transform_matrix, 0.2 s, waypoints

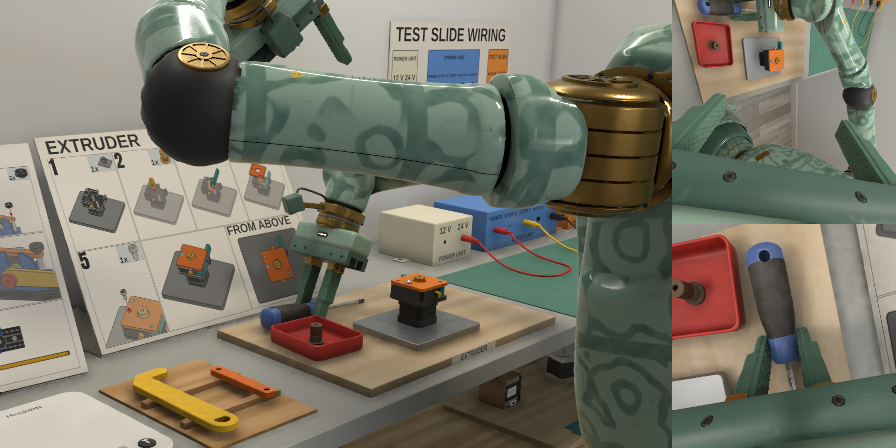R 613 12 27, -2 42 -91, 100 0 -2, 26. L 484 164 356, 2 -70 -72, -25 -70 67, 110. Base. Camera -304 951 450, 66 -71 -22, -73 -69 4
right matrix: 0.005 1.000 -0.021 0.613 0.909 0.004 0.418 0.012 0.418 -0.022 -0.908 0.027; gripper: 0.026
left matrix: 0.969 -0.247 0.016 0.484 -0.166 -0.698 -0.696 0.164 0.183 0.672 -0.718 0.356; gripper: 0.110
base: 0.000 0.000 0.000

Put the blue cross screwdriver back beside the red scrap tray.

right matrix: 0.009 1.000 -0.030 0.612 0.909 0.004 0.416 0.012 0.416 -0.031 -0.909 0.024; gripper: 0.048
left matrix: 0.969 -0.246 0.016 0.485 -0.166 -0.698 -0.696 0.164 0.183 0.672 -0.718 0.356
